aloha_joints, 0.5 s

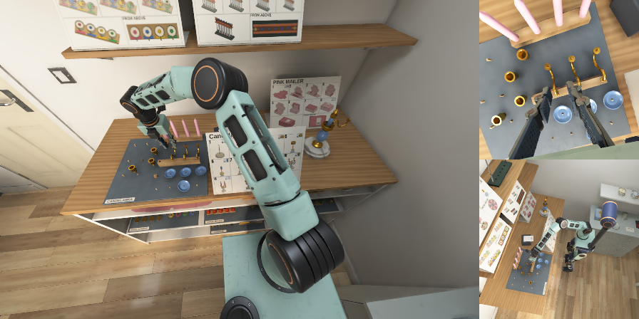R joints -20 56 38 70 -47 60 70, 554 402 145, 21 -2 -98, -6 -100 0, 32. Torso joints 437. Base. Head -7 53. Camera -6 127 715, 60 -7 -80, -11 -99 0
[-0.356, 0.977, 0.671, 1.228, -0.828, 1.053, 1.223, 0.23, 0.437, 0.000, 0.000, 0.000, -0.115, 0.922]

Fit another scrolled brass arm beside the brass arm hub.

[-0.387, 1.037, 0.660, 1.196, -0.853, 1.014, 1.202, 0.23, 0.438, 0.000, 0.000, 0.000, -0.115, 0.922]
